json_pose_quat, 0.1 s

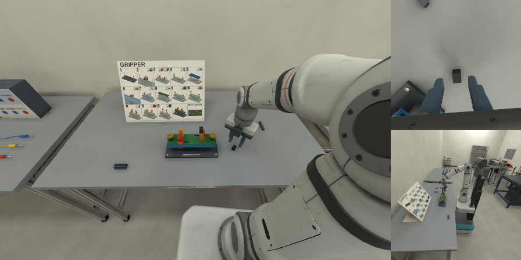R 391 13 51, 0 0 -100, -54 -84 0, 36. Base. Camera 3 157 524, 68 6 -73, 8 -100 0
{"arm": {"position": [0.391, 0.013, 0.051], "rotation": [0.001, 0.959, -0.282, 0.002], "gripper": 0.036}, "base": [0.000, 0.000, 0.000]}

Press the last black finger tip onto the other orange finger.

{"arm": {"position": [0.391, 0.013, 0.050], "rotation": [0.001, 0.960, -0.281, 0.001]}}
